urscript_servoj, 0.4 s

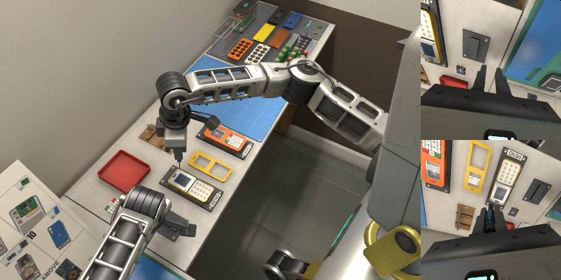R joints 95 7 -86 66 -87 96 -163, 508 -4 110, 0 0 -100, -67 74 0, 16. L joints 115 48 -118 117 91 -66 80, 428 177 61, 20 -7 -98, -22 97 -11, 20. Torso joints 304. Base. Camera 160 307 759, 38 -48 -79, -76 -65 3
servoj([1.6641, 0.1262, -1.5051, 1.1601, -1.5159, 1.6823, -2.8373]) # right
rq_move(219) # right
servoj([2.0007, 0.8417, -2.0601, 2.0479, 1.5954, -1.1593, 1.3938]) # left
rq_move(208) # left
set_torso([0.304])
set_base([0.000, 0.000, 0.0000])

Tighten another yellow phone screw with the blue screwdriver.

servoj([1.6478, 0.1285, -1.5148, 1.1659, -1.5240, 1.6658, -2.7127]) # right
rq_move(255) # right
servoj([1.9988, 0.8403, -2.0603, 2.0440, 1.5964, -1.1585, 1.3912]) # left
